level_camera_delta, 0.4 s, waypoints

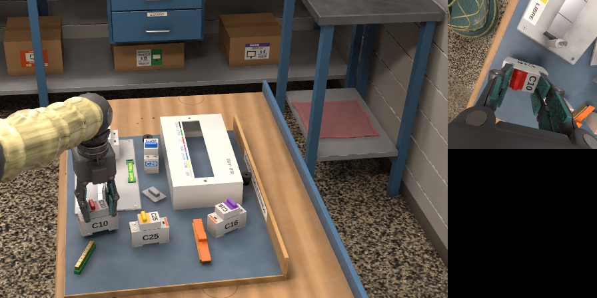R -236 954 1195, 1 100 -1, 92 0 38, 44. Camera 1050, 2 55 83, 100 -4 0

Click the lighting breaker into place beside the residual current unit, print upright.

R500430530500500501490
